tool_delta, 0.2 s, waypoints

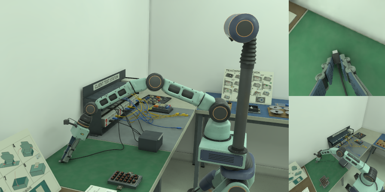R -390 709 1340, -45 87 -22, -45 0 89, 20. Base. Camera 1536, 0 27 96, 100 -2 0

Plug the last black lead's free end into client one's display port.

R493498486500500500480
